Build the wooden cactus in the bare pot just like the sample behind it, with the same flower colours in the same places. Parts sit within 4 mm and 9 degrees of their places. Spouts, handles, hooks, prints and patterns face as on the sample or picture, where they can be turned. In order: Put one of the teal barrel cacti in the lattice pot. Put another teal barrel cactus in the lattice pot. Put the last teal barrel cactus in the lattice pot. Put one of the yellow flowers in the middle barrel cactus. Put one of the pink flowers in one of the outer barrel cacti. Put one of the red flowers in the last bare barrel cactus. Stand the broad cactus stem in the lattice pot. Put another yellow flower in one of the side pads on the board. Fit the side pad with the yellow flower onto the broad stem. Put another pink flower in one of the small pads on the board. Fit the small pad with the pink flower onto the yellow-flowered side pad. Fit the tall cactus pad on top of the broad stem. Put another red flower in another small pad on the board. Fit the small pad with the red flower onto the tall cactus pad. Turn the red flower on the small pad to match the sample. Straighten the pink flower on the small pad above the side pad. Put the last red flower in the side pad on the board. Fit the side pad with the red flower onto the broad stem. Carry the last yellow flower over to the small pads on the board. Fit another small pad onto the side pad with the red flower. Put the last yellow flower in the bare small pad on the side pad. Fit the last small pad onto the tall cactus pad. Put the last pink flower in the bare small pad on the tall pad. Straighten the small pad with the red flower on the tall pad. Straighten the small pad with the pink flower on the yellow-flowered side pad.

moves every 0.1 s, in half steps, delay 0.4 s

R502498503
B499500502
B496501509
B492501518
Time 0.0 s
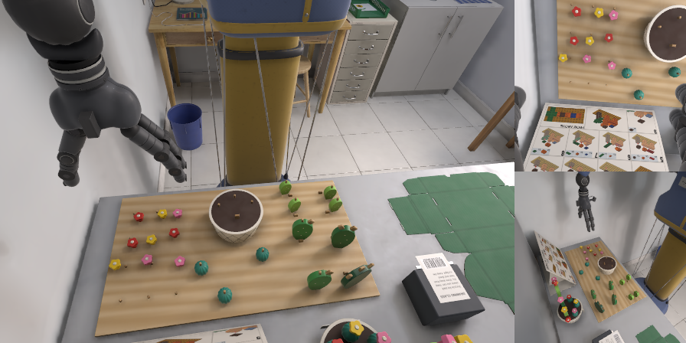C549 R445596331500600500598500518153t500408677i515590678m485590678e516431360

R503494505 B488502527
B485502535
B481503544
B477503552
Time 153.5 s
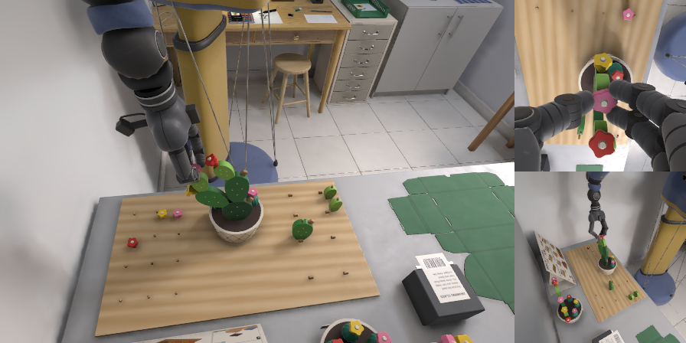C549 R470613349517598509483494598013t500483676i515518678m485518678e527449370

R499502503t500499500i500499500m500499500
R499500503t500499500i500501500m500501500
R499498503t500498500i500503500m500503500
R498496504t500497500i500504500m500504500
R496490505500498500500
R486474505497490499500
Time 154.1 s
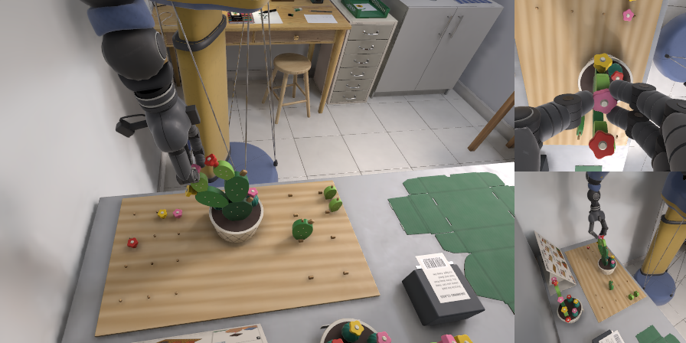C549 R470613349517598510482493598014t500482676i515519678m485518678e527449370

R475460503494480499500t500498500
R454468498493466500500t500498500e485504493
R437490493491454501500
R432516489490450500500
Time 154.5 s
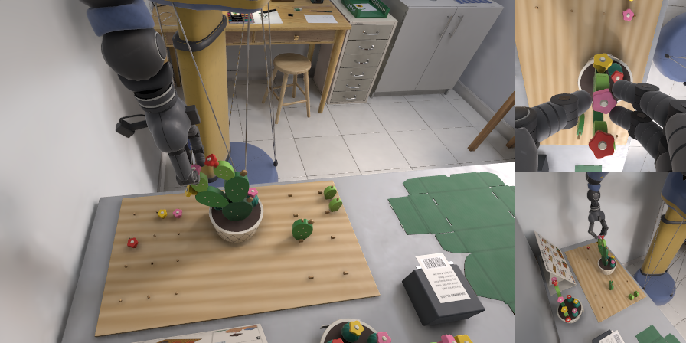C549 R470613349517598510482493598021t500479676i515522678m485522678e527449370

R436536488490448500500t500499500
R443548491491448501500
R449552494491448501500
R452552497491448501500
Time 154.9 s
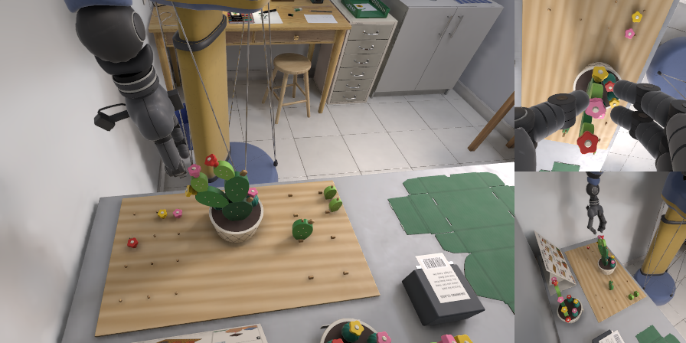C549 R463608349515598509464497593024t500477676i515523678m485523678e526449369

R452552497491448501500
R453556496491448501500
R452556494492448503500
R451556493492446503500e460558474
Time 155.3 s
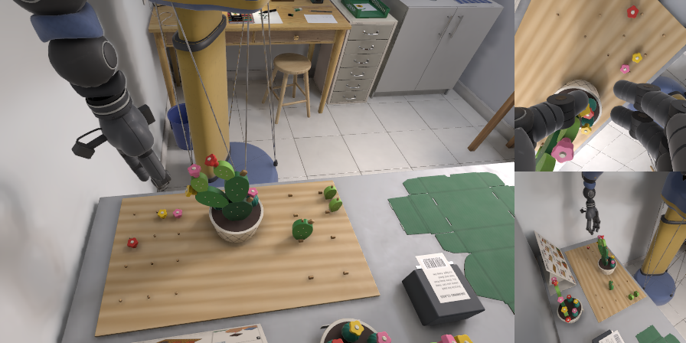C549 R449618345512599507428504569025t500476676i515523678m485523678e520461362

R451554493492446503500e457554476
R452554494494448502500
R452554494494448502500
R458558495492448503500
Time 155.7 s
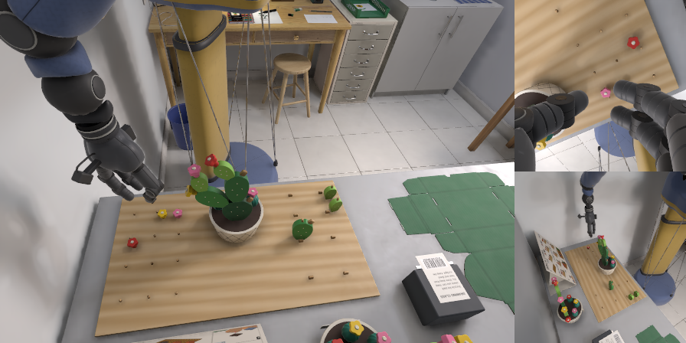C549 R440629344510599505409507541025t500476676i515523678m485523678e514474356

R464562498493448505500
R477566499495446503500
R487568502495446503500
R494572502495448503500
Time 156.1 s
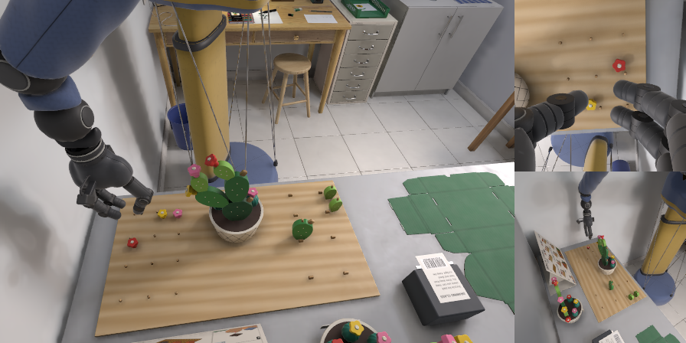C549 R429643341507600504400507498025t500476676i515523678m485523678e506485351

R498570504496452505500
R499560503498462504500e479536495
R499546503498476504500e475526495
R499524503498490501500
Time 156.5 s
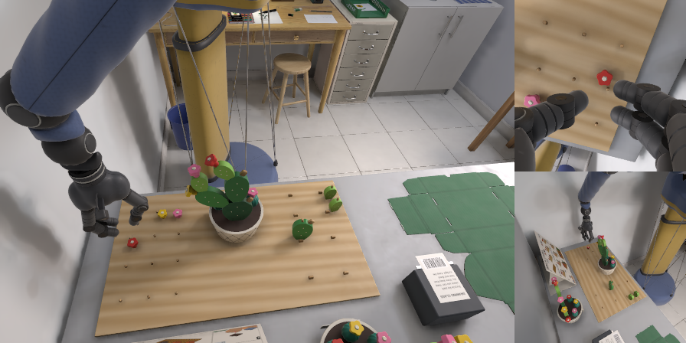C549 R424656341504600502407505464025t500476676i515523678m485523678e500496349

R499504503
hold
hold
R499510503
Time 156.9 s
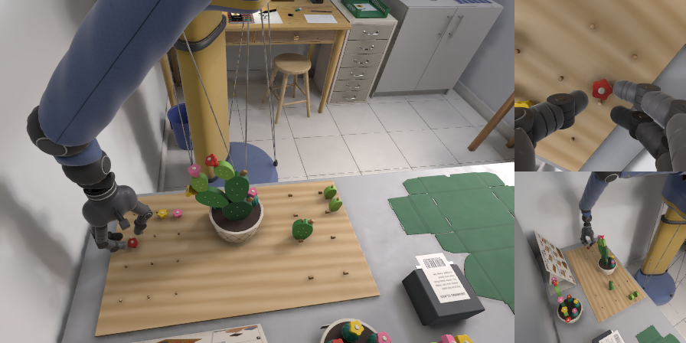C549 R423671341501600501424501435025t500476676i515523678m485523678e496503348

R502522503
R501524504
R499518503
R498508501
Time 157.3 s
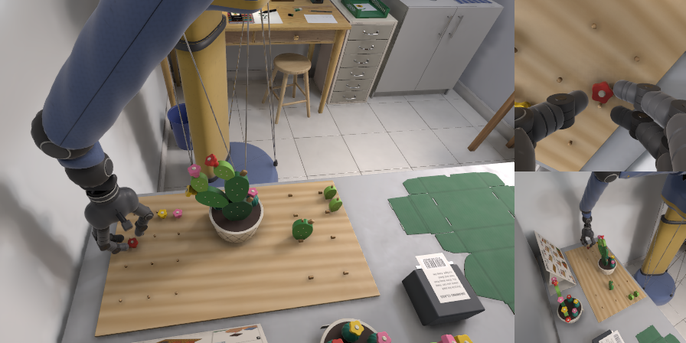C549 R423672341501600500424501435025t500476676i515523678m485523678e496504348

R501500502
hold
hold
Rt500503500i500496500m500496500
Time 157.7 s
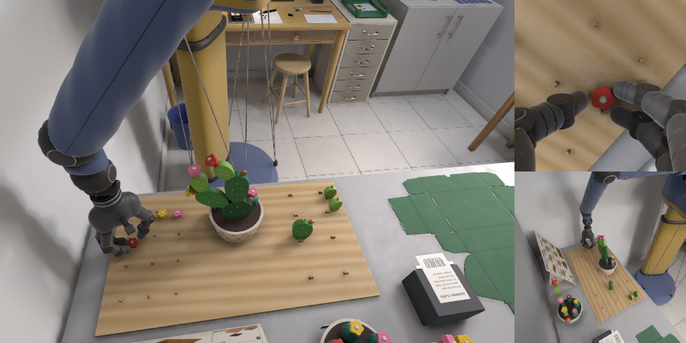C549 R424677341501600500424501435025t500476676i515523678m485523678e493506347

Rt500504500i500495500m500495500
Ri500495500m500495500
Rt500504500i500495500m500495500
Rt500499500i500495500m500495500
